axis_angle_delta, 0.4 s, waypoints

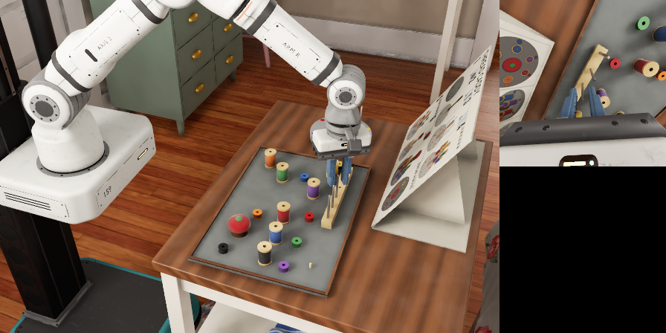R 657 123 858, -1 0 -100, -84 -54 1, 19. Base. Camera 841 -811 1595, -31 74 -60, 93 36 -3

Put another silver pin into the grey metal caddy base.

position: 0.0 0.0 0.0; gripper: 0.0
base: 0.0 0.0 0.0
